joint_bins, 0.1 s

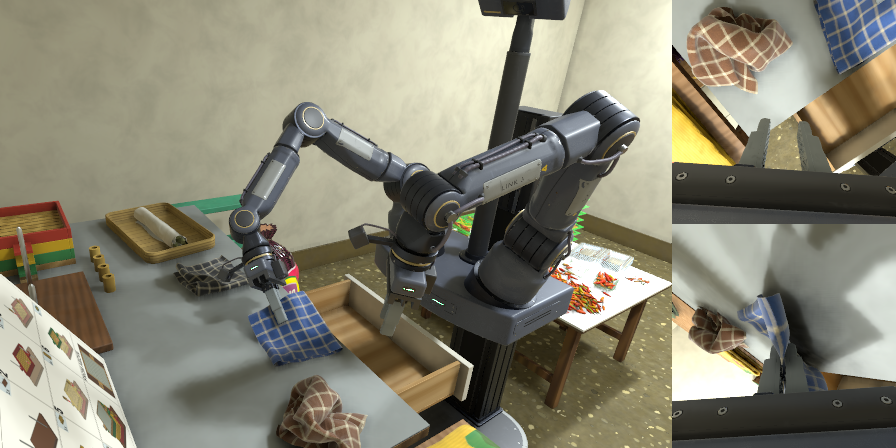R joints 12 57 16 80 24 48 23, 561 -33 821, 0 78 -63, -66 -47 -58, 3. L joints 8 27 13 85 -17 67 -31, 518 224 952, 5 -17 -98, -65 -76 10, 29. Torso joints 444. Base. Camera 997 675 1390, -57 -72 -39, -80 59 7

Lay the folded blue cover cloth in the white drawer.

128 128 129 128 127 128 125 0 128 128 128 128 128 128 129 66 128 128 128 128
